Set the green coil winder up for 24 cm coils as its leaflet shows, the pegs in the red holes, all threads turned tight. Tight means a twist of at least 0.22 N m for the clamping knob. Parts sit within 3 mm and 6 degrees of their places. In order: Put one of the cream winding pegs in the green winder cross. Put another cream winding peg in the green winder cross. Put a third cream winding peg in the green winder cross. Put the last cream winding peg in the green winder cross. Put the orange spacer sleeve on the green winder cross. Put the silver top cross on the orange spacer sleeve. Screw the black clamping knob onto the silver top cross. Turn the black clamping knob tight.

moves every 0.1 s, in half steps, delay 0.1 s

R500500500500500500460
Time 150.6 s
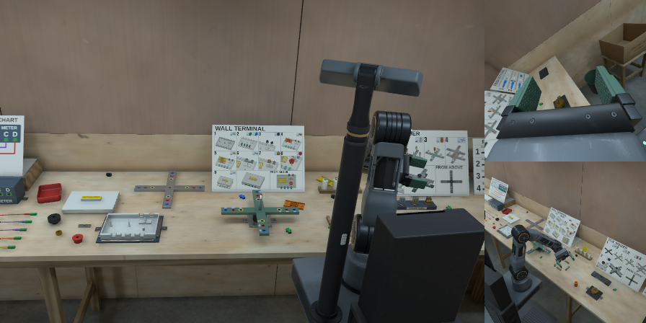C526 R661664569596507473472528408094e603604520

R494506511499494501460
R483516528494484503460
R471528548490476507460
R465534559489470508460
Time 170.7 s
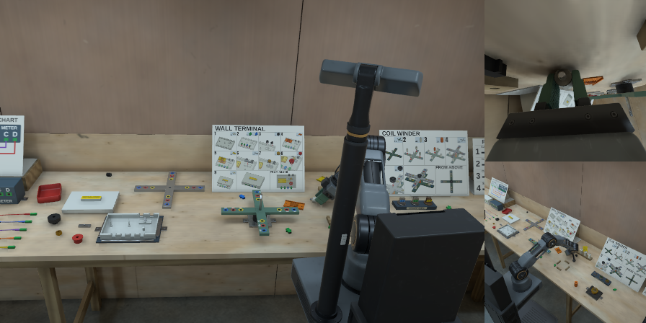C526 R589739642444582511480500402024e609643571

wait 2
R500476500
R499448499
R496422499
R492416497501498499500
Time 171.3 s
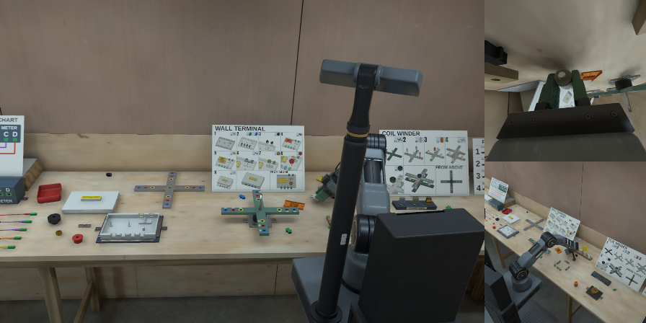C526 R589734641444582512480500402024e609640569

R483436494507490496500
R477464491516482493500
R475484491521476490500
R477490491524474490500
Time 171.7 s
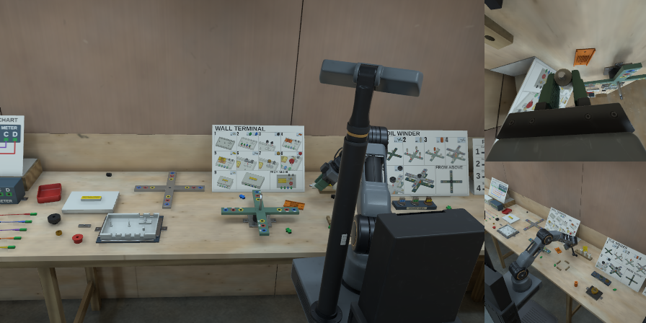C526 R585720640446583513489509401024e606630563

R477494491524474490500
R477496494524474488500
R476496493524474488500
R477494491524476490500
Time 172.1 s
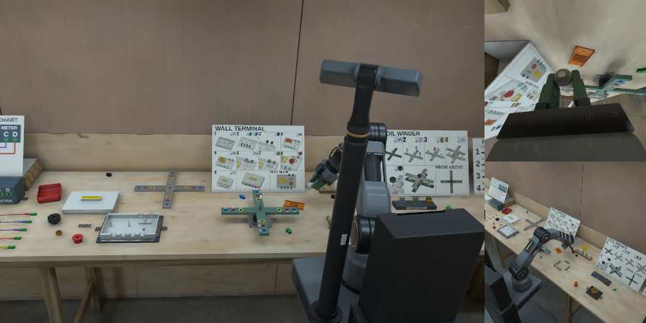C526 R580719638450584518511527404024e602627560

R477494491524476490500
R477496491523474489500
R476496493523474489500
R476494493524474490500
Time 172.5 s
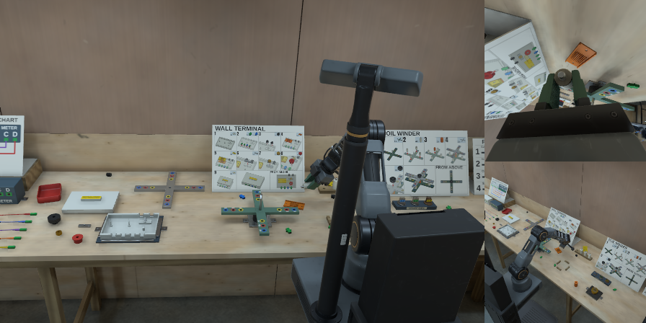C526 R575718636452584524531542415024e600624557

R477494491526474489500
R477496491524476488500
R476496493523476489500
R477496494524474490500
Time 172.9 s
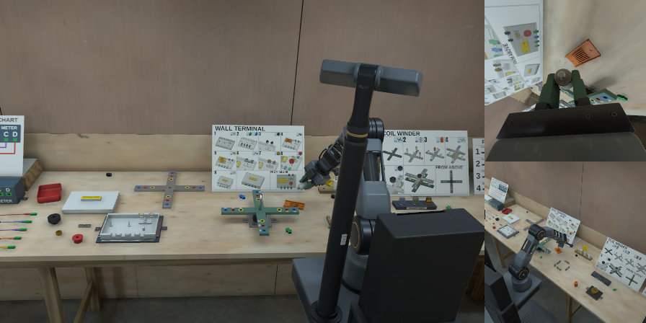C526 R570717635454584530548552429024e598622554

R477496491524474490500
R476496490523474489500
R476496493524474488500
R476496493524474490500
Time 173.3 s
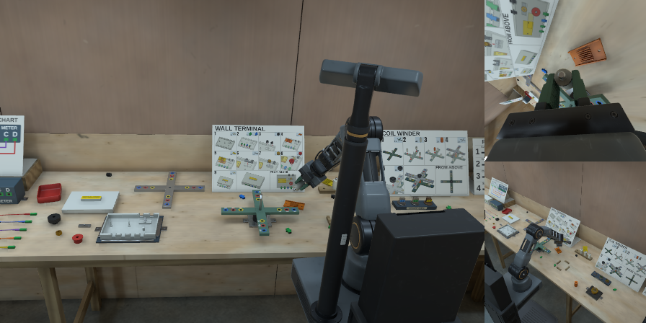C526 R564716633454581536566559453024e595619551

R477496491524476490500
R477498491523474489500
R475496491523474489500
R476496493526474489500
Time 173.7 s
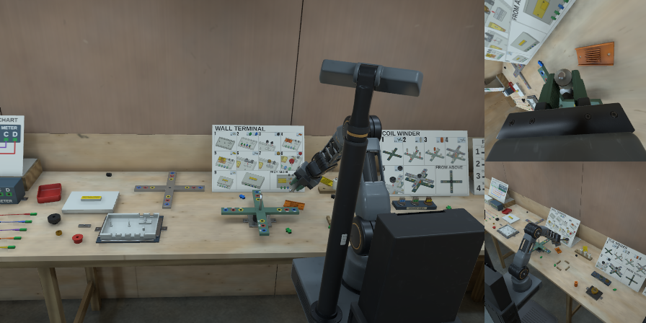C526 R559716631452578541578559478024e593618549

R475496491526474489500
R476498490524474490500
R476498493524474490500
R475498491523474489500
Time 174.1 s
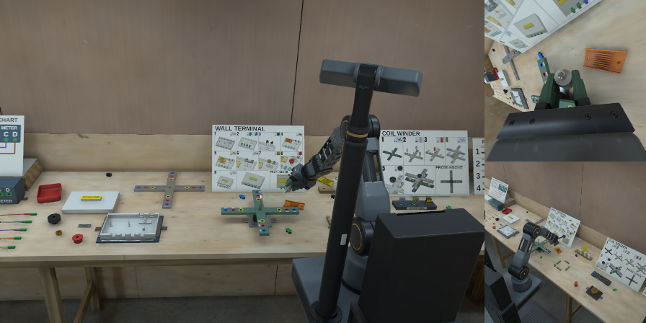C526 R554715629450573546584555505024e591618548

R475498491524474488500
R476498490526474489500
R476498490524474490500
R476498493524474490500
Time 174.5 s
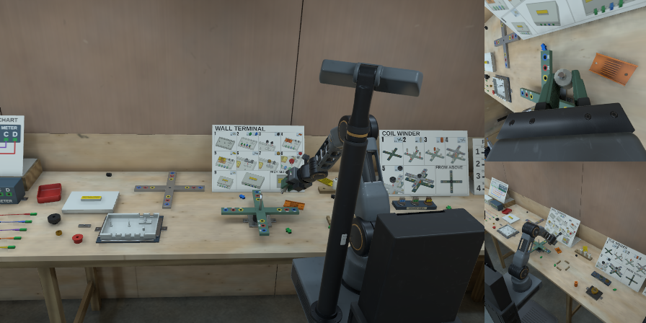C526 R548715627446569549584544530024e589617548

R475498491524474488500
R476500490524474488500
R476498490524474490500
R475498491524474490500
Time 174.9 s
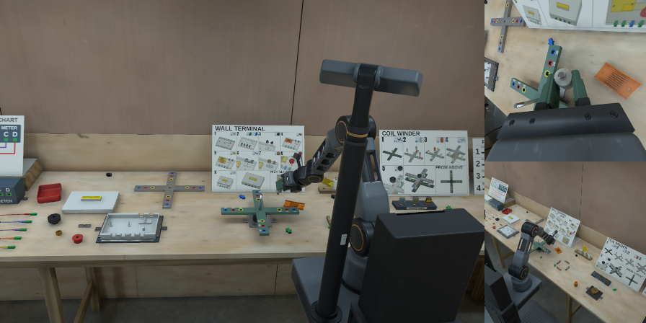C526 R543715625442564550579530553024e588618547

R473498490526474489500
R475500488523474489500
R477500491523476489500
R479498493521476490500
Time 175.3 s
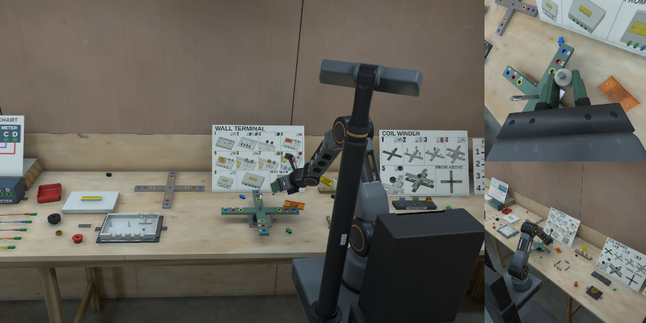C526 R537714623437560550569512572024e586618548

R482498493516482493500
R489498494511488494500
R494500497507494499500
R499500499503498500500
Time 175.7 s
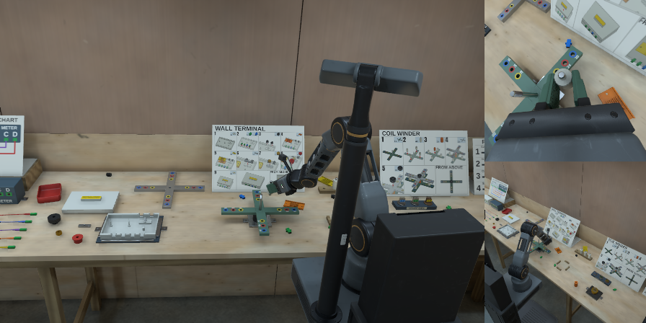C526 R534714622434558549560500580024e585619548

R500500500
hold
hold
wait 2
R476508518
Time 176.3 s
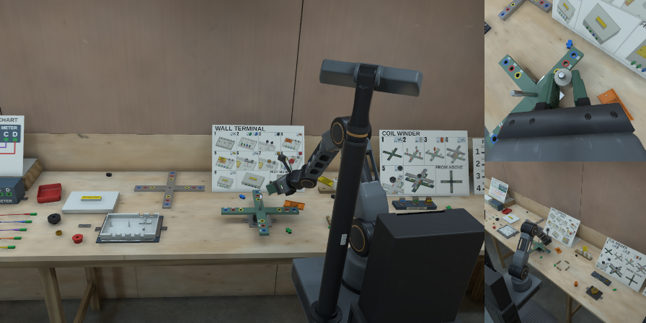C526 R534714622434557549560500580024e585619548

R449516536
R442520540
R454514533
R476512518
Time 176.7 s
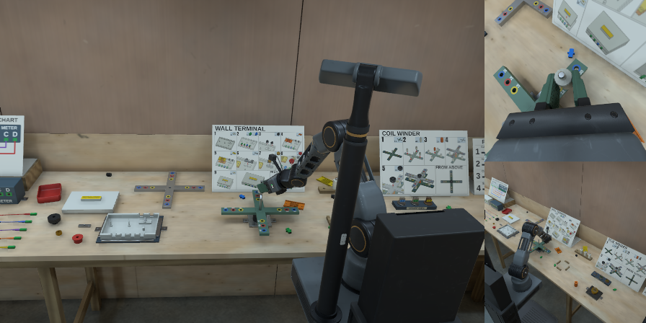C526 R523718629434557549559500580024e579625554

R491512506
R499514501
R500514500
R500518500
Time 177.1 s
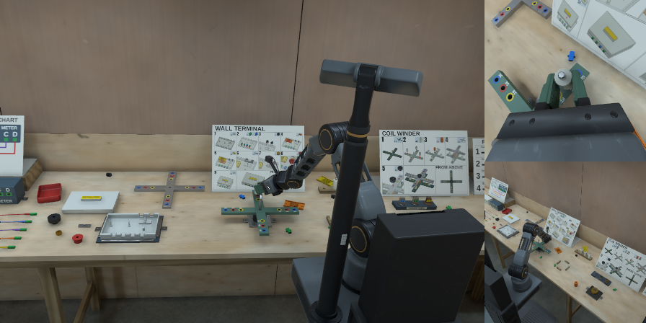C526 R522721630434557549560500580024e578627555

R500520500
R499512501
hold
hold
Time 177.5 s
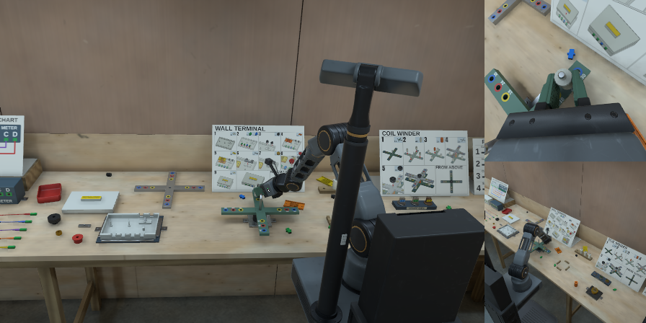C526 R522723630434557549560500580024e577629557

R500504500500500500514
hold
hold
hold
hold
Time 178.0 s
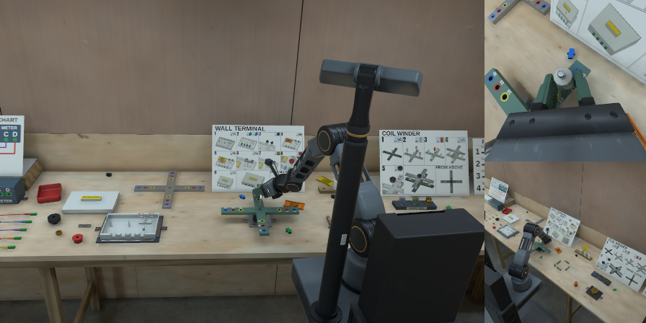C526 R522724630434557549560500580036e577629557

R501498499
R509486494
R519462487
R537446483499506499500
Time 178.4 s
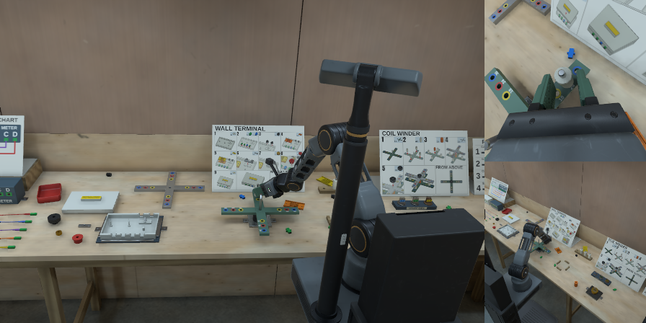C526 R524720629434557549560500580038e579626554

R560442484499516499500
R578458499499522499500
R592482522497524500500
R600502539496526499500
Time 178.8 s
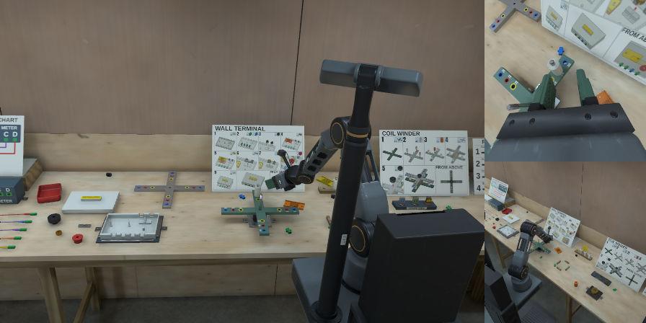C526 R540711629442558557571501571038e586618547

R601506544497526497500
R600506542499524499500
R600508542499524499500
R601510544499526499500
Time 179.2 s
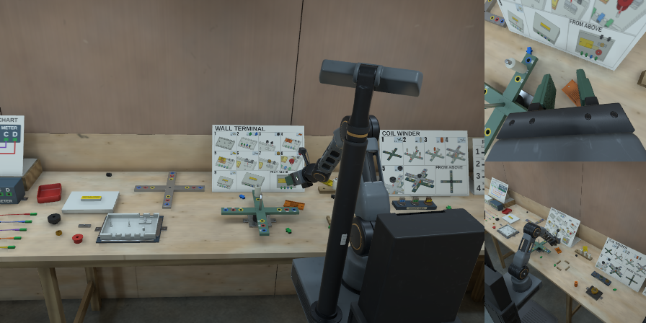C526 R562712639454560566582501557038e593619550

R600510542499526499500
R601510541499526499500
R603510542499526499500
R603512542499526499500
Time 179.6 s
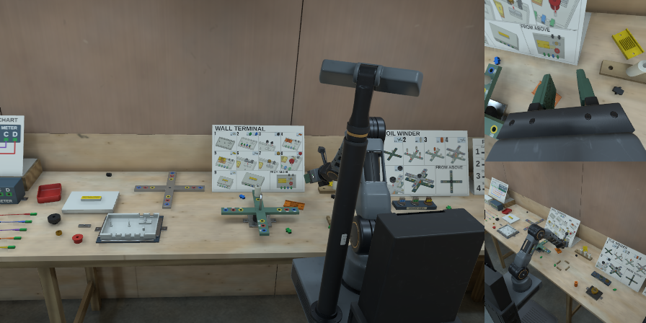C526 R584715648468561573592501540038e600622554

R599514541499526499500
R597516539497526497500
R593514538499524499500
R579510532499520499500
